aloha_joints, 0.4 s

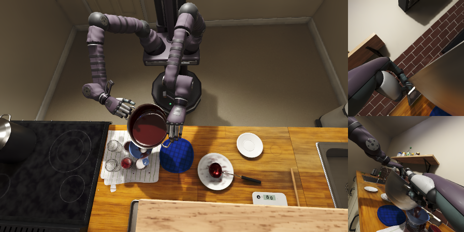R joints 17 35 4 89 -104 -60 70, 726 -155 222, 21 71 -67, 55 48 68, 0, tips 59 114 87, 21 43 84, 4 46 80, -11 41 82, -29 40 53. L joints -37 46 -30 73 3 -3 -7, 860 58 255, 60 -7 -80, -76 26 -59, 0, tips 10 -44 137, 19 -39 137, 3 -64 139, -13 -51 136, -27 -54 121. Torso joints 533. Camera 1077 125 1003, -39 -8 -92, -4 100 -7
[-0.640, 0.800, -0.532, 1.268, 0.058, -0.056, -0.126, 0.00, 0.010, -0.044, 0.137, 0.019, -0.039, 0.137, 0.003, -0.064, 0.139, -0.013, -0.051, 0.136, -0.027, -0.054, 0.121, 0.299, 0.612, 0.068, 1.549, -1.809, -1.051, 1.217, 0.00, 0.059, 0.114, 0.087, 0.021, 0.043, 0.084, 0.004, 0.046, 0.080, -0.011, 0.041, 0.082, -0.029, 0.040, 0.053, 0.533]

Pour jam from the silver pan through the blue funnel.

[-0.635, 0.785, -0.516, 1.269, 0.046, -0.044, -0.131, 0.00, 0.018, -0.068, 0.125, 0.018, -0.029, 0.131, 0.004, -0.057, 0.137, -0.013, -0.051, 0.136, -0.027, -0.054, 0.121, 0.265, 0.596, 0.034, 1.533, -1.887, -1.013, 1.287, 0.00, 0.059, 0.114, 0.087, 0.021, 0.042, 0.079, 0.005, 0.045, 0.073, -0.011, 0.039, 0.071, -0.029, 0.041, 0.053, 0.534]
